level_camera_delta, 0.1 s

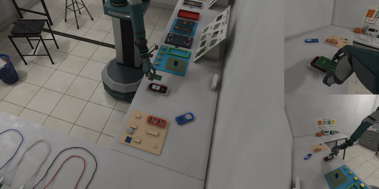R 91 1003 903, 52 84 -14, -26 0 -97, 24, tips 16 20 107, 17 73 108, 6 45 67. Base. Camera 1863, 1 80 60, 100 -1 0

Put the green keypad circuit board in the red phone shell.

R494500483499501501485t500503499i501496499m500500500 B500500500
